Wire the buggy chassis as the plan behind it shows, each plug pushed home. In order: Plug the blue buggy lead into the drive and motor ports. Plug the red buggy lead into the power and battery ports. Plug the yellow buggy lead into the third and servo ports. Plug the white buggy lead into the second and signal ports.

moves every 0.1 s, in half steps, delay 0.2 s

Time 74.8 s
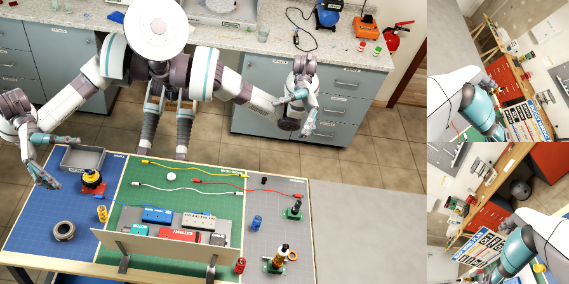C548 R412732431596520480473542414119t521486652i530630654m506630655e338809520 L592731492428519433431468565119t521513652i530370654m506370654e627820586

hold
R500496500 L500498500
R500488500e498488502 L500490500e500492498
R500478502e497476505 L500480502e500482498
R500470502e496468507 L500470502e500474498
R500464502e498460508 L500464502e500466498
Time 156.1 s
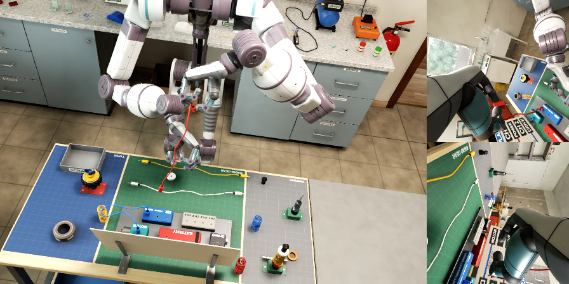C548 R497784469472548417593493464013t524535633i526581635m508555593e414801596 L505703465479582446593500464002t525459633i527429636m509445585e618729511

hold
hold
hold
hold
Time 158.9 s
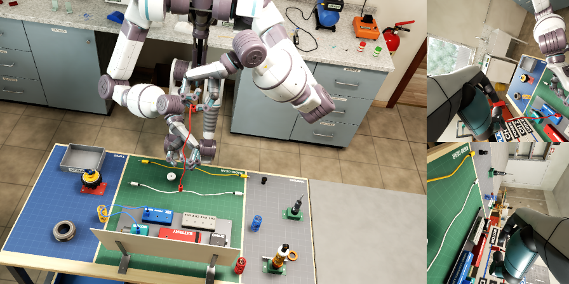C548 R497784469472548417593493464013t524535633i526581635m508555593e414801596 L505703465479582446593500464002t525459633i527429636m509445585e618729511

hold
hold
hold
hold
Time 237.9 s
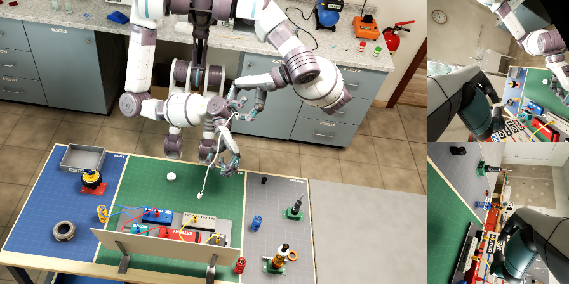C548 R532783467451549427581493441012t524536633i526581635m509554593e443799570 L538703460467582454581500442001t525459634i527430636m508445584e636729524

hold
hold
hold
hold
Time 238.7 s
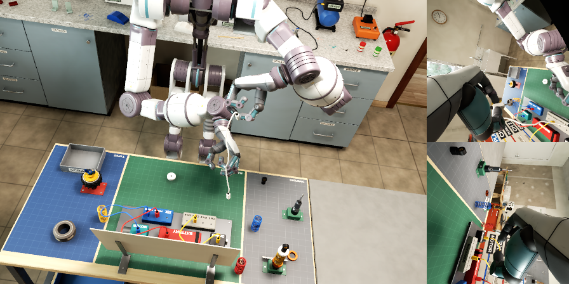C548 R532783467451549427581493441012t524536633i526581635m509554593e443799570 L538703460467582454581500442001t525459634i527430636m508445584e636729524

hold
hold
hold
hold
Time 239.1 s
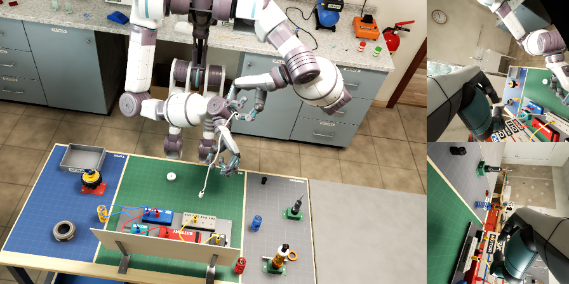C548 R532783467451549427581493441012t524536633i526581635m509554593e443799570 L538703460467582454581500442001t525459634i527430636m508445584e636729524

hold
hold
hold
hold
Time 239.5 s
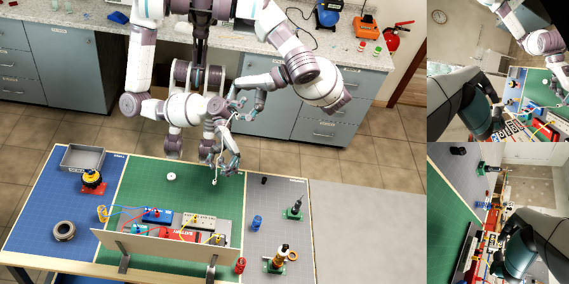C548 R532783467451549427581493441012t524536633i526581635m509554593e443799570 L538703460467582454581500442001t525459634i527430636m508445584e636729524

hold
hold
hold
hold
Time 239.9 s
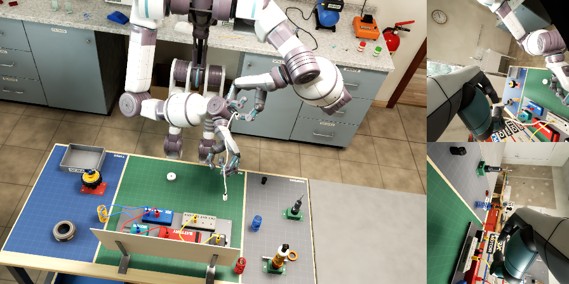C548 R532783467451549427581493441012t524536633i526581635m509554593e443799570 L538703460467582454581500442001t525459634i527430636m508445584e636729524

hold
hold
hold
hold
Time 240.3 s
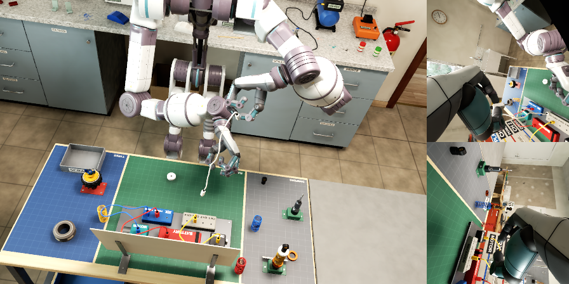C548 R532783467451549427581493441012t524536633i526581635m509554593e443799570 L538703460467582454581500442001t525459634i527430636m508445584e636729524

hold
hold
hold
hold
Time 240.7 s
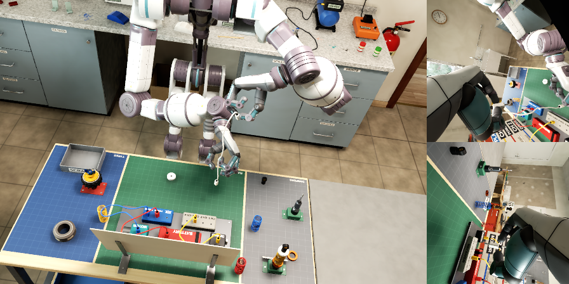C548 R532783467451549427581493441012t524536633i526581635m509554593e443799570 L538703460467582454581500442001t525459634i527430636m508445584e636729524

hold
hold
hold
hold
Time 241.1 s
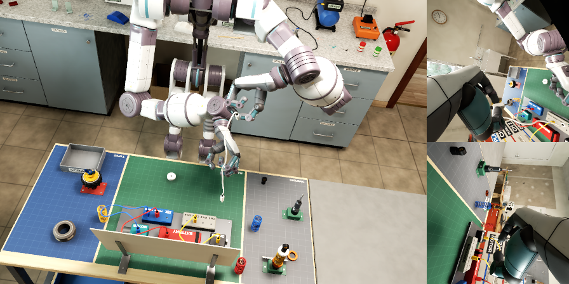C548 R532783467451549427581493441012t524536633i526581635m509554593e443799570 L538703460467582454581500442001t525459634i527430636m508445584e636729524

hold
hold
hold
hold
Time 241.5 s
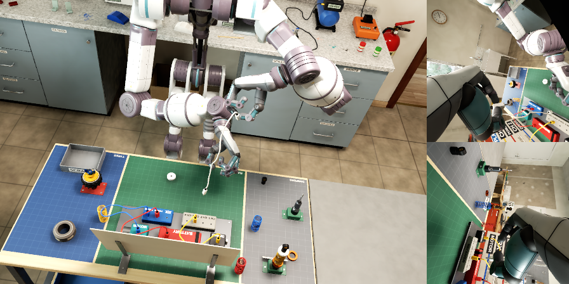C548 R532783467451549427581493441012t524536633i526581635m509554593e443799570 L538703460467582454581500442001t525459634i527430636m508445584e636729524

hold
hold
hold
hold
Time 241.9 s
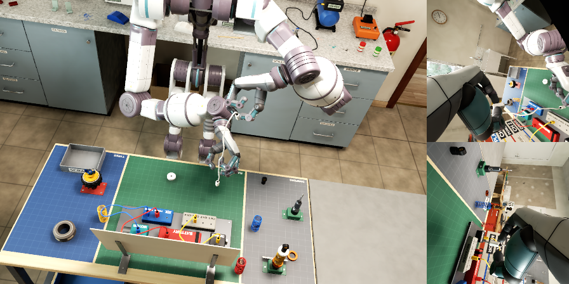C548 R532783467451549427581493441012t524536633i526581635m509554593e443799570 L538703460467582454581500442001t525459634i527430636m508445584e636729524

hold
hold
hold
hold
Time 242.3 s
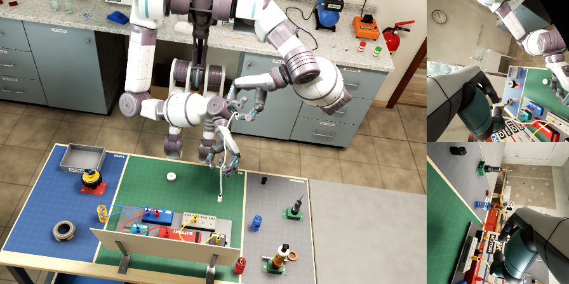C548 R532783467451549427581493441012t524536633i526581635m509554593e443799570 L538703460467582454581500442001t525459634i527430636m508445584e636729524

hold
hold
hold
hold
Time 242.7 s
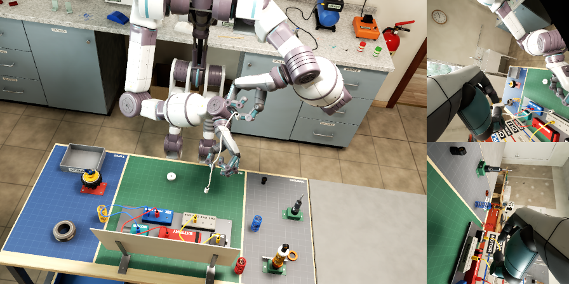C548 R532783467451549427581493441012t524536633i526581635m509554593e443799570 L538703460467582454581500442001t525459634i527430636m508445584e636729524

hold
hold
hold
hold
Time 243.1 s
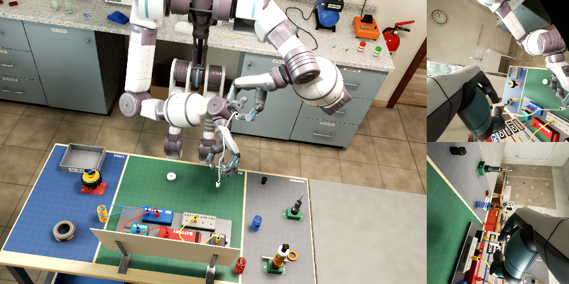C548 R532783467451549427581493441012t524536633i526581635m509554593e443799570 L538703460467582454581500442001t525459634i527430636m508445584e636729524

hold
hold
hold
hold
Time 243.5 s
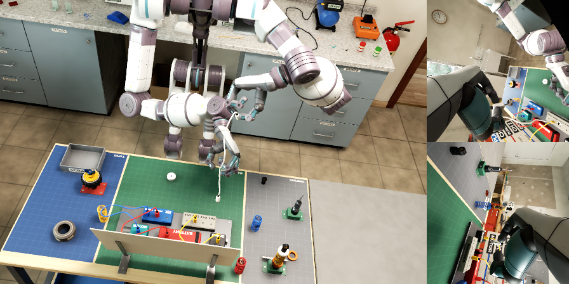C548 R532783467451549427581493441012t524536633i526581635m509554593e443799570 L538703460467582454581500442001t525459634i527430636m508445584e636729524

hold
hold
hold
hold
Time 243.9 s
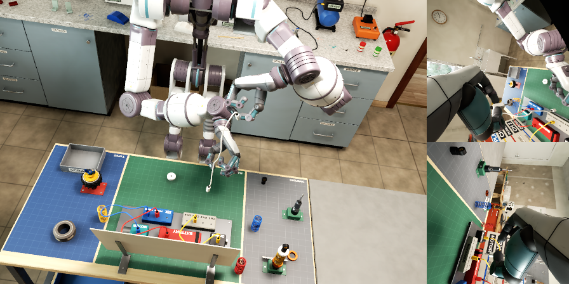C548 R532783467451549427581493441012t524536633i526581635m509554593e443799570 L538703460467582454581500442001t525459634i527430636m508445584e636729524

hold
hold
hold
hold
